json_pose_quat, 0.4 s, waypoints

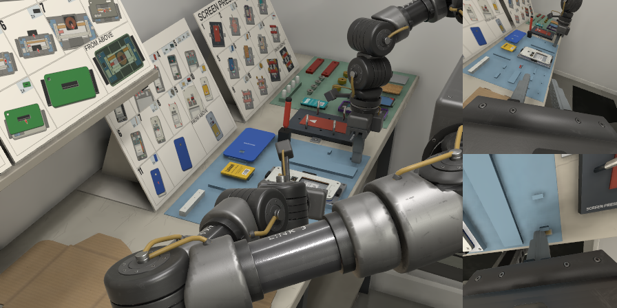R 363 -406 12, -1 6 -100, 6 -100 -6, 0. L 360 13 144, 20 -88 -43, -98 -22 0, 40. Base. Camera 18 1048 823, 36 -79 -49, -90 -43 4
{"right": {"position": [0.363, -0.406, 0.012], "rotation": [0.032, -0.999, -0.029, 0.003], "gripper": 0.000}, "left": {"position": [0.360, 0.013, 0.144], "rotation": [0.332, 0.661, -0.530, 0.416], "gripper": 0.040}, "base": [0.000, 0.000, 0.000]}

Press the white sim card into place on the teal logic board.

{"right": {"position": [0.363, -0.409, 0.011], "rotation": [0.036, -0.999, -0.029, 0.002], "gripper": 0.010}, "left": {"position": [0.359, 0.009, 0.144], "rotation": [0.330, 0.661, -0.531, 0.415]}, "base": [0.000, 0.000, -0.002]}
